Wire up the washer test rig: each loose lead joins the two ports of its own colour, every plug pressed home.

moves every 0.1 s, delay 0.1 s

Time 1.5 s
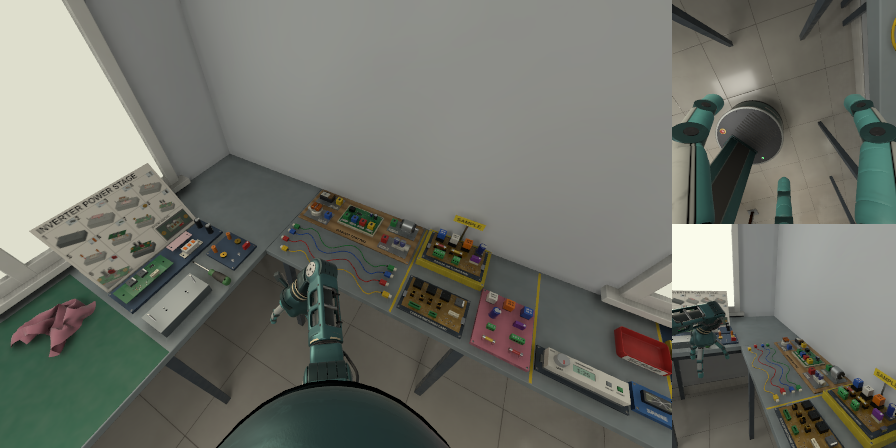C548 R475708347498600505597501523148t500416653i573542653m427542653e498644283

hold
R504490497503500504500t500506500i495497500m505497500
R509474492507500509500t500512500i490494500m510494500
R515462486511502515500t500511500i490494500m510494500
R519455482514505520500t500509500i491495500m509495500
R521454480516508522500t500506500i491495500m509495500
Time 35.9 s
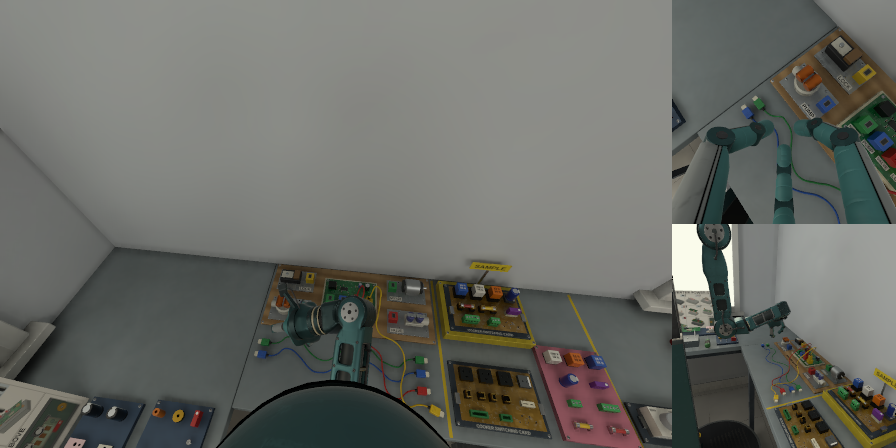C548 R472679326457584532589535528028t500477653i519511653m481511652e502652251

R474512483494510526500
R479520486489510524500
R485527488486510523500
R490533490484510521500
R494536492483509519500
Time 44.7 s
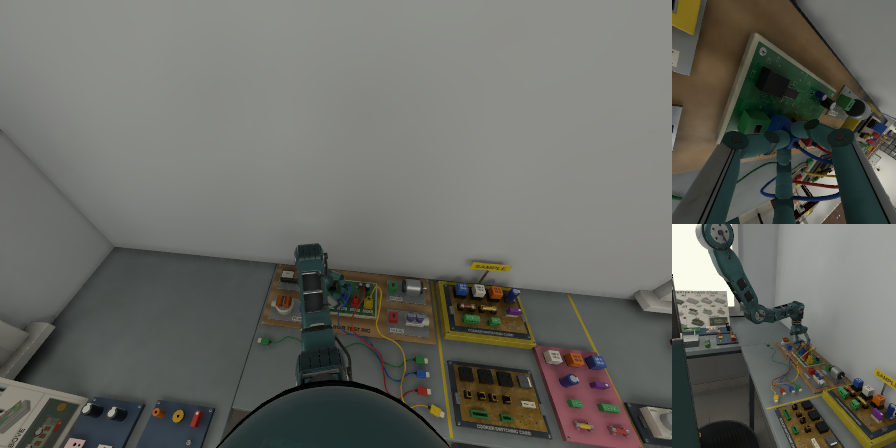C548 R505697356558582500580443483010t500497646i516509652m484509652e496641287

R502483499t500489503i504502500m496502500
R501479499t500484504m495503500
R498472498498498502500t500484505i502501500m497502500
R493466495496495506500t500491504m500500501
R483472488495489511500i499500500
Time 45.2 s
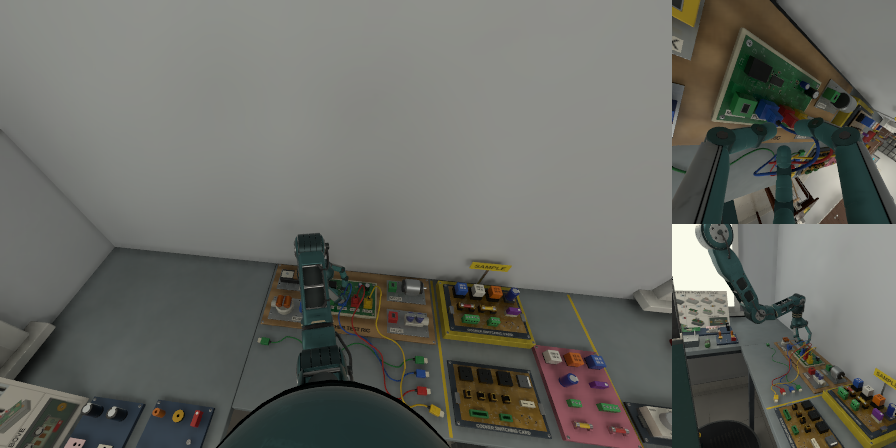C548 R505686356556583500582445486028t500480651i520512652m480512652e496641288

R475483482494483516500
R472493478499481519500
R472497478505482521500
R473500478507483522500
R473501479505484523500
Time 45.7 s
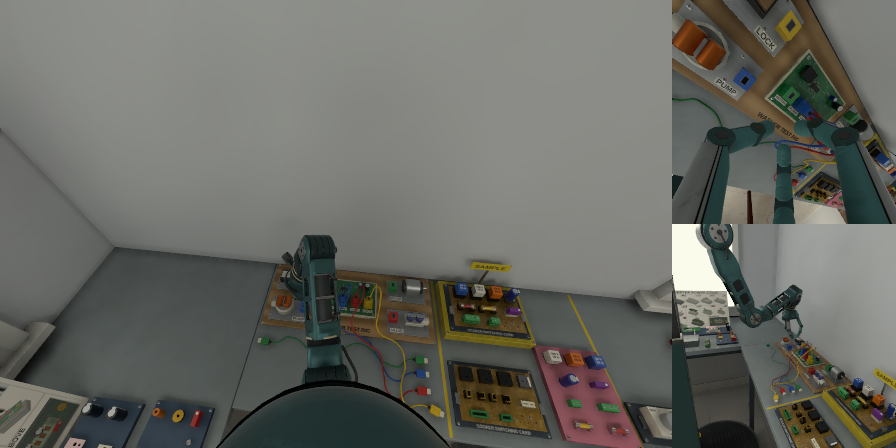C548 R490679346525596514595473514028t500478652i519511652m481511653e498644282

R473501479503484524500
R473501480502485525500
R473501481500486525500
R474501481499489526500
R475503482499496527500
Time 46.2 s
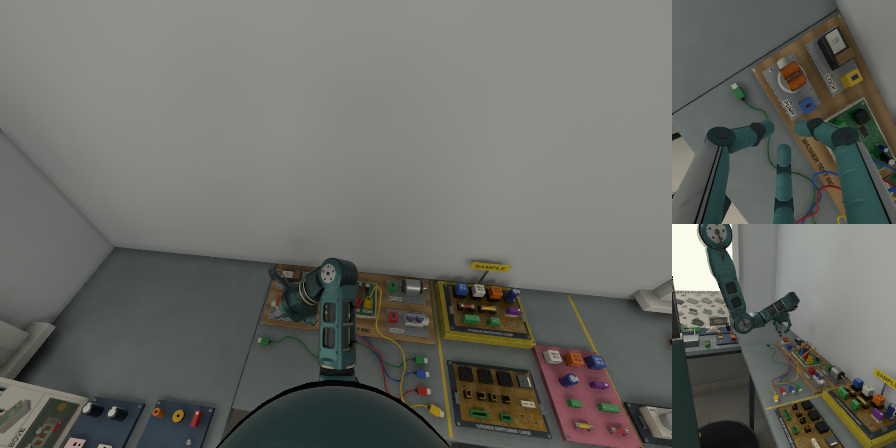C548 R474679336476595519591515540028t500478652i519511652m481511653e502649270

R477506483499503527500
R481512485495508526500
R484518488491510525500
R488523491488511523500
R492526494485511522500
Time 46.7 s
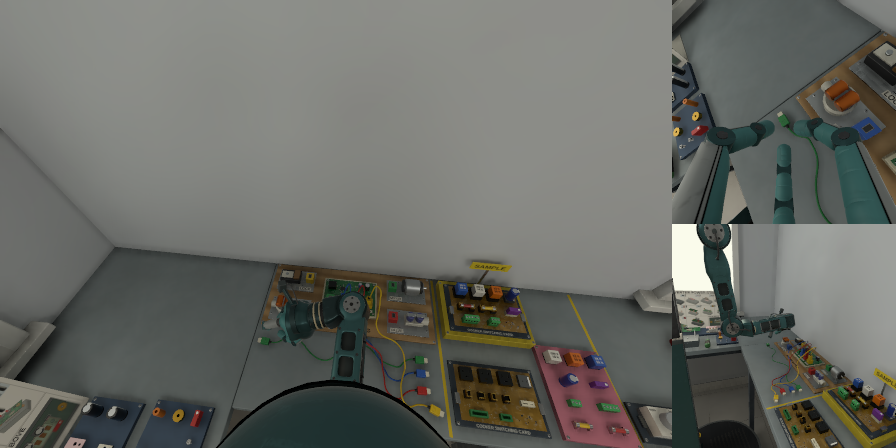C548 R462685328436574517576559528028t500478652i519511652m481511653e503651258

R495528496482511520500
R497529498482509517500
R498528499486507512500
R499525499491504507500
R500515499
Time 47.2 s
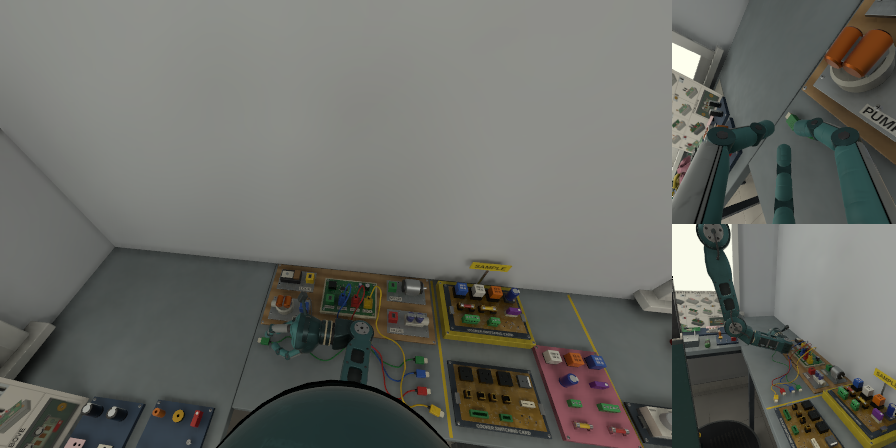C548 R460699326417555511555583496027t500478652i519511652m481511653e504650261

R500505500499500500500
hold
hold
R486504502499501500500
R474508505499502500500
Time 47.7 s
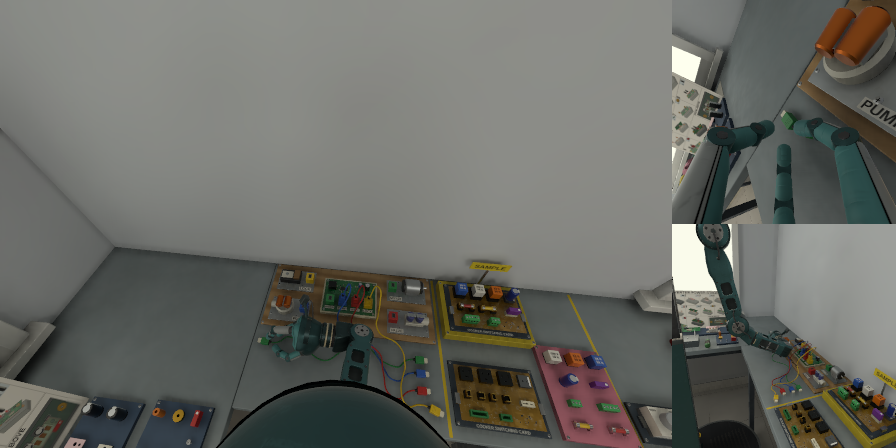C548 R459701326417554511554584494027t500478652i519511652m481511653e505650264

R477510504
R488510502
R495509501
R498507500
hold
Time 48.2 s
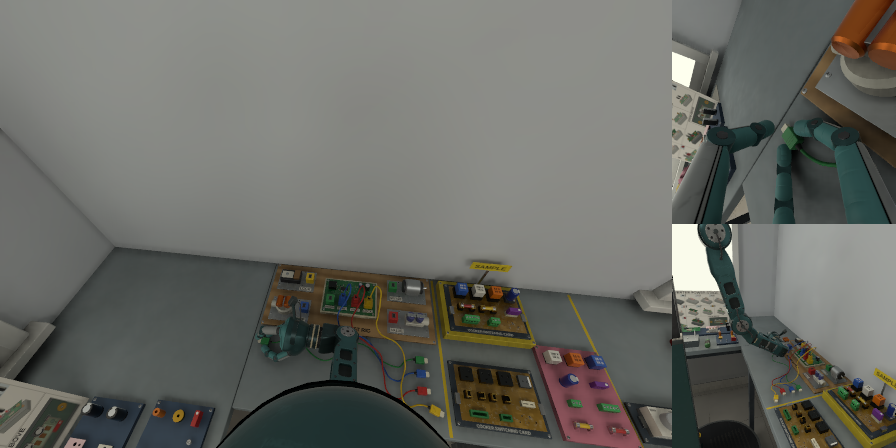C548 R451707327417555511554584492027t500478652i519511652m481511653e503649267

R500501500
Rm499501500
Ri500500501
Rt500503500i499499501m502499500
R500502500t500505500i497498500m504498500
Rt500505500i496498500
R500502500t500505500i496498500m504498500
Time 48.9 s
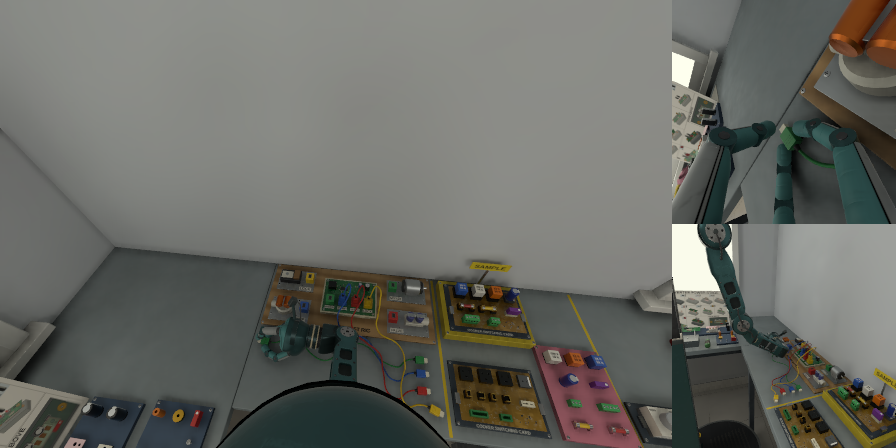C548 R450707328417554512554584492023t500481652i517510652m483510652e503649269

Rt500505500i501500500m499500500
Rt500505500
R499502499t500501500i499499500m502499500
Rt500504498i492495497m508495497
Rt500510494i483490491m517490491
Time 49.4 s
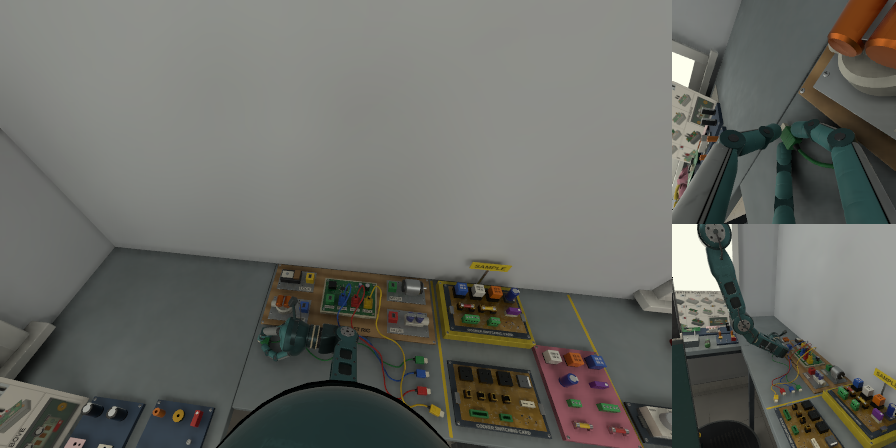C548 R451707328417554512554584492016t500488652i516509652m484509652e503649269

Rt500517489i475485483m525485483
Rt500515490i474485482m526485481
R500501500t500508495m526485482
Rt500504498
R500499500
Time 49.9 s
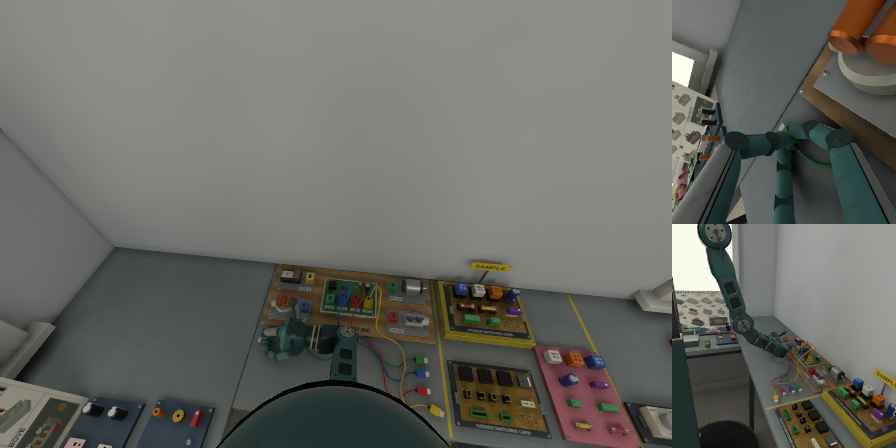C548 R451708328417554512554584492006t500499645i514508652m486508652e503649269

R500491500
R500481501502499499500i474485482
R501473501508497495500
R502468500514494491500m526486482
R504466502518490486500i473486482m526486482
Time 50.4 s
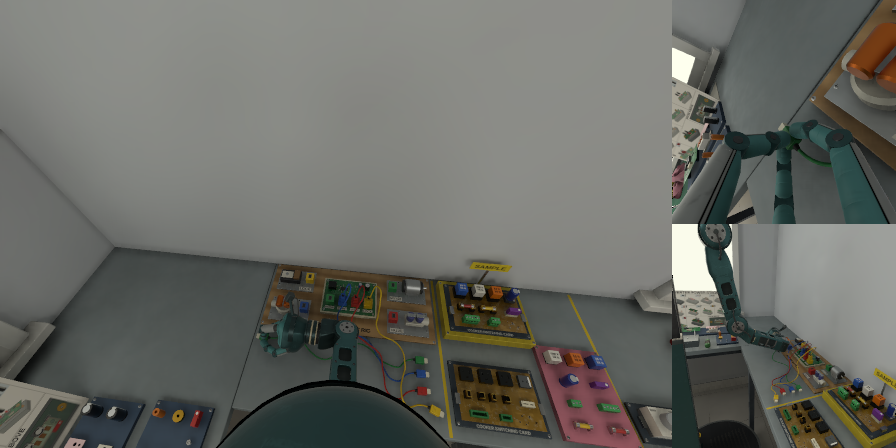C548 R451699328420558513559581500006t500499645i514508652m486508652e503650263

R505467504518488483500i473486482m526486482
R507469507517487480500i473486482m526486482
R510472509515487479500i473486482m526486482
R514476512511487477500i473486482m526486482
R517481514507488475500t500503498i473486482m527487482
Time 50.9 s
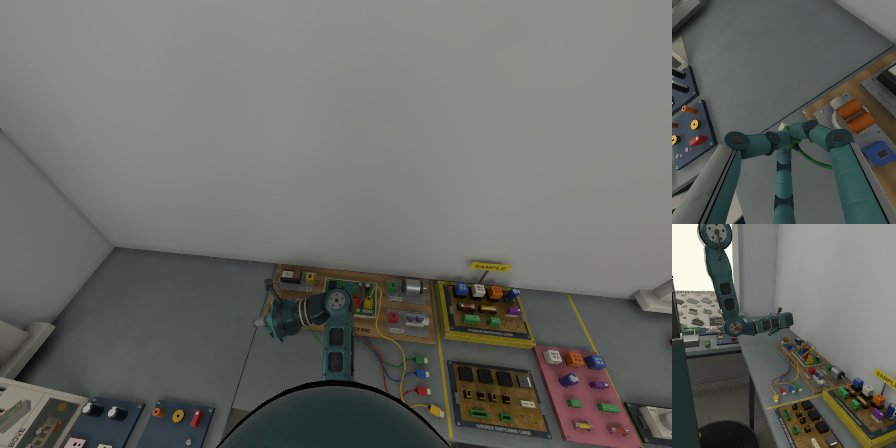C548 R456683331441579518578550537006t500499645i514508652m486508652e502651260

R520488516502491473500i473486482m527487482
R522494518498496472500i473487482m527487482
R524498520497504473500i473487482m527487482
R525499520499511475500i473487482m527487482
R526499520499515475500i473487482m527487482
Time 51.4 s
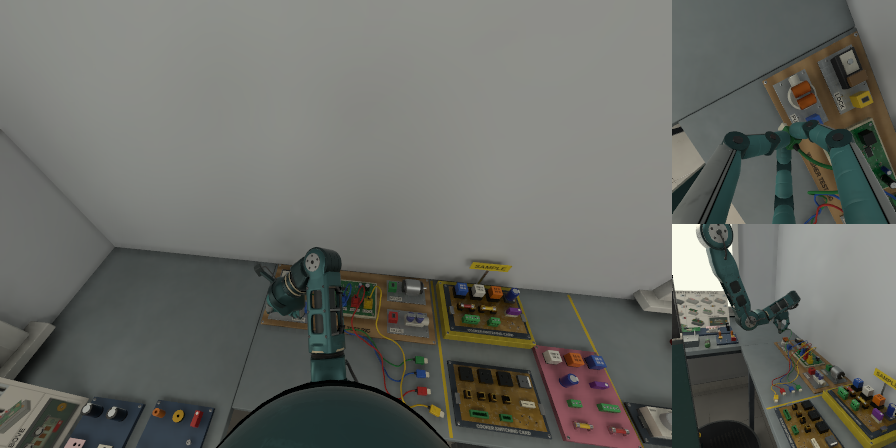C548 R469679340485598515590508542006t500499645i514508652m486508652e499647276

R527500520497517476500i473487482m527487482
R527500521495518477500i473487482m527487482
R526501521494518477500t500503499i473487482m527487482
R526501521492517478500i472487482m527487482
R525504521492517479500i472487482m527488482
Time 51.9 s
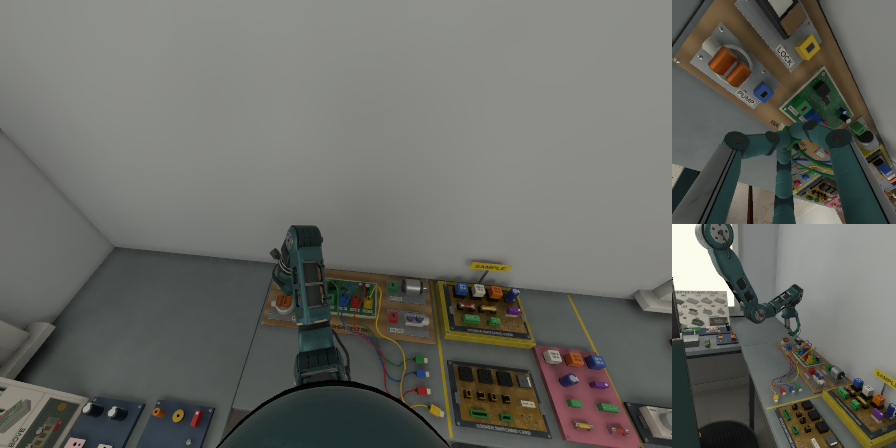C548 R485680351531595503594469513006t500499646i514508652m486508652e495641288

R522514518498518481500i472487481m528488481
R518525513503516484500i472488481m528488481
R511528507504509491500i472488481m528488481
R504525503503503497500i472488481m528488481
R501516500i472488481m528488481
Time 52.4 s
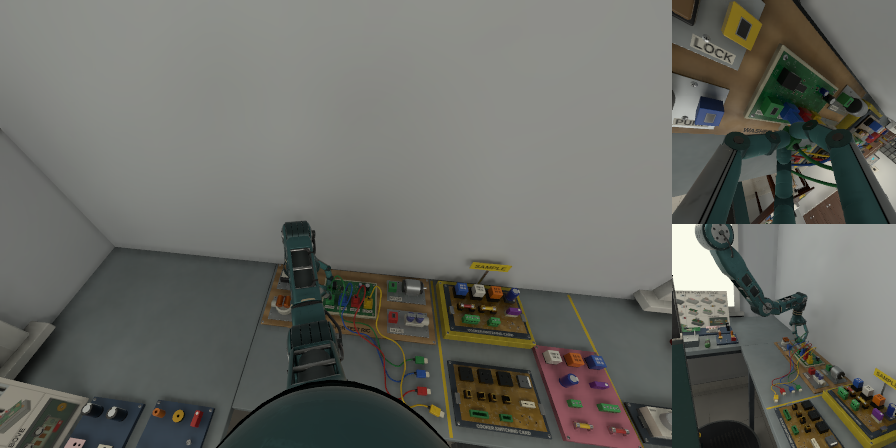C548 R495689358554584490583445491006t500499646i514508652m486508652e491634297

Ri472488481m528488481
R500501500t500502498i472488481m528488481
R500500500500500500500i472488481m528488481
Ri472488481m528489481
R500500500t500505498i469486478m531487478
R500503500499500499500t500506496i467485475m533485475
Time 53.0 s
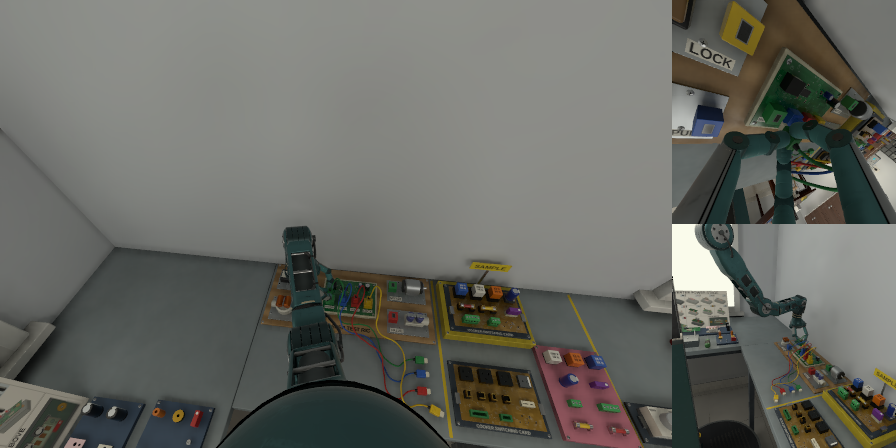C548 R495692358554584490583445491006t500499645i514508652m486508652e491635297

R500505500499500498500i466485475m533485475
R499506500i466485474m534485474
R499505501t500505497i466485474m534485474
R500505500499500500500i466485475m534485474
R501505500i467485475m533486475
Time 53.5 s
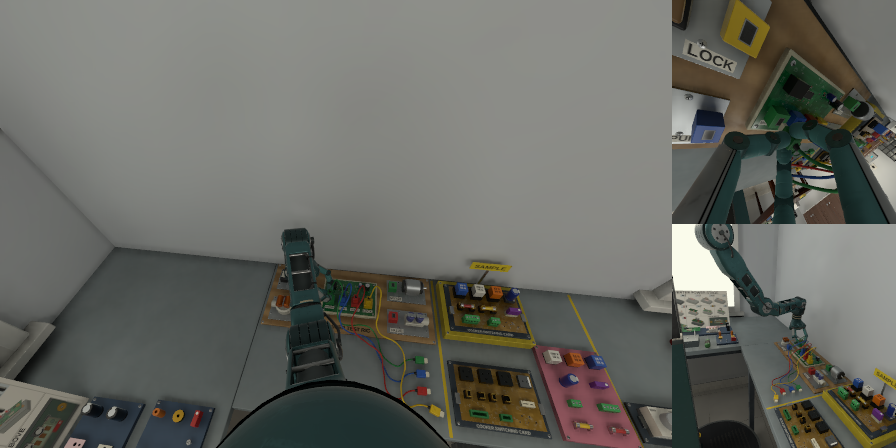C548 R495694358555583489582444491005t500499645i514508651m486508652e491634298

R501505500500500500500i466485475m533486475
R500505500i466485475m534485475
R500505499i466485474m534485474
R501505498t500504498i466486475m534486475
R501507498i466486475m534486475
